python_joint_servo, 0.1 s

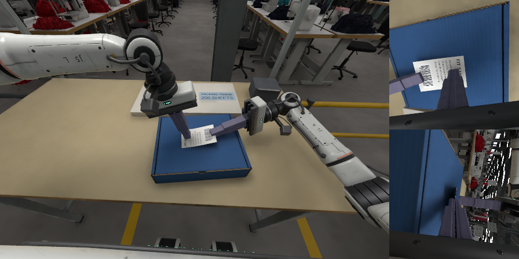R joints 44 31 -37 79 -58 88 -165, 443 -46 909, -32 92 -25, -2 26 97, 0. L joints 102 33 -95 107 -78 73 -100, 430 43 913, 3 -26 -97, -12 96 -26, 0. Torso joints 291. Base. Head 3 49. Camera 148 4 1258, 66 3 -75, 5 -100 0
right.servo_j([0.760, 0.546, -0.653, 1.374, -1.017, 1.528, -2.872])
right.gripper.move(0.000)
left.servo_j([1.775, 0.571, -1.664, 1.863, -1.358, 1.279, -1.743])
left.gripper.move(0.000)
torso.move(0.291)
base.move(0.000, 0.000, 0.000)
head.move(0.050, 0.850)

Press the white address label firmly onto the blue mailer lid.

left.servo_j([1.765, 0.572, -1.669, 1.862, -1.368, 1.271, -1.746])
head.move(0.052, 0.850)
